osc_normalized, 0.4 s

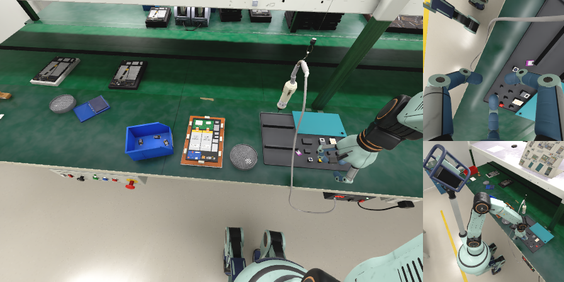R 317 -165 104, 0 1 -100, 100 -5 0, 42, tips 0 -29 132, 25 14 133, -26 15 132. Base. Head 5 58. Camera 50 216 636, 53 5 -85, 9 -100 0

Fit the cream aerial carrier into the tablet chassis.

[0.547, -0.339, -0.171, -0.001, 0.004, 0.048, 0.40, 0.000, 0.000, 0.000, 0.000, 0.000, 0.000, 0.000, 0.000, 0.000, 0.000, 0.000, 0.000, 0.000, 0.000]
